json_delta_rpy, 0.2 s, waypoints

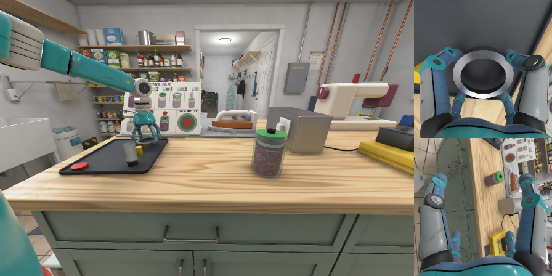R 374 -254 311, 15 83 -54, 98 -5 19, 126, tips 0 -73 123, 72 0 123, 0 72 123, -72 0 123. L 405 618 29, -1 0 -100, -7 100 0, 82, tips 0 48 123, 47 0 123, 0 -48 123, -48 0 123. Base. Head 40 19. Camera 147 61 238, 72 61 -33, 65 -76 0

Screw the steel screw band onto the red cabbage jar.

{"right": {"position": {"x": -0.3, "y": -0.3, "z": 0.1}, "rotation": {"roll": 0.0, "pitch": -0.1, "yaw": 0.0}}, "left": {"position": {"x": 0.0, "y": 0.0, "z": 50.0}, "rotation": {"roll": 0.0, "pitch": -0.1, "yaw": 0.0}, "grip": 0.53, "thumb": {"thumb_x": 0.0, "thumb_y": -35.7, "thumb_z": -10.6}, "index": {"index_x": -51.0, "index_y": 0.0, "index_z": -21.7}, "middle": {"middle_x": 0.0, "middle_y": 51.1, "middle_z": -21.5}, "ring": {"ring_x": 51.1, "ring_y": 0.0, "ring_z": -20.7}}, "base": {"forward": 0.0, "left": 0.1, "turn_left": 0.0}, "head": {"pan": -0.1, "tilt": 0.0}}
